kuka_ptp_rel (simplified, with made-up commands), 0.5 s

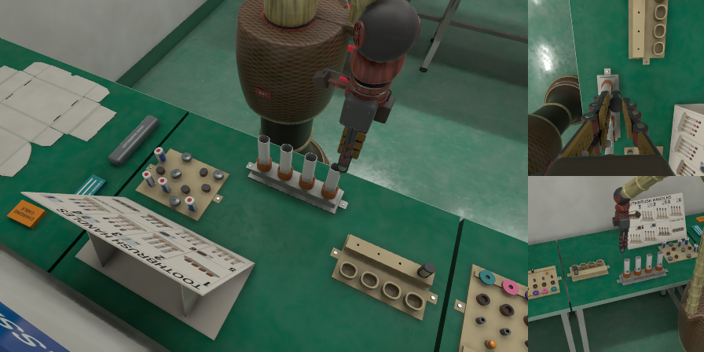R joints -40 11 32 90 1 46 -54, 463 363 251, 0 1 -100, 100 6 0, 19. Torso joints 298. Base. Camera 895 424 787, -47 -29 -84, -50 86 -2

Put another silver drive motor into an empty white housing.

PTP_REL {A1 4.54, A2 -7.00, A3 2.83, A4 8.64, A5 -0.28, A6 -4.44, A7 -4.88}
GRIP(8.6)
